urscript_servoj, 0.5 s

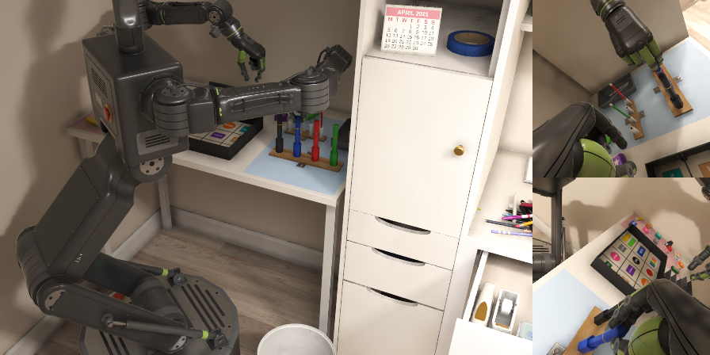R joints 92 18 -99 63 -47 82 91, 491 -34 140, -1 0 -100, -64 77 1, 5, tips 11 36 124, 24 55 125, 6 57 126, -10 43 56, -22 42 51. L joints 84 63 -77 117 85 -62 11, 454 183 194, -1 -1 -100, -71 70 0, 8, tips 15 -30 124, 15 -63 125, 7 -43 74, -9 -40 66, -21 -39 59. Torso joints 351. Base. Camera -402 -1419 1006, 41 73 -55, 87 -49 0
servoj([1.6031, 0.3091, -1.7198, 1.1031, -0.8255, 1.4284, 1.5827]) # right
rq_move(241) # right
set_thumb([0.011, 0.036, 0.124]) # right
set_index([0.024, 0.055, 0.125]) # right
set_middle([0.006, 0.057, 0.126]) # right
set_ring([-0.010, 0.043, 0.056]) # right
set_little([-0.022, 0.042, 0.051]) # right
servoj([1.4658, 1.0924, -1.3361, 2.0411, 1.4880, -1.0781, 0.1859]) # left
rq_move(235) # left
set_thumb([0.015, -0.030, 0.124]) # left
set_index([0.015, -0.063, 0.125]) # left
set_middle([0.007, -0.043, 0.074]) # left
set_ring([-0.009, -0.040, 0.066]) # left
set_little([-0.021, -0.039, 0.059]) # left
set_torso([0.351])
set_base([0.000, 0.000, 0.0000])

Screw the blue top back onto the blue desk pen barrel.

servoj([1.5982, 0.2762, -1.7149, 1.0551, -0.8274, 1.4895, 1.5077]) # right
rq_move(240) # right
set_thumb([0.010, 0.034, 0.124]) # right
set_index([0.024, 0.056, 0.125]) # right
set_middle([0.006, 0.058, 0.126]) # right
set_ring([-0.010, 0.043, 0.055]) # right
set_thumb([0.015, -0.030, 0.125]) # left
set_index([0.015, -0.064, 0.125]) # left
set_ring([-0.010, -0.040, 0.066]) # left
set_base([0.000, 0.000, 0.0001])
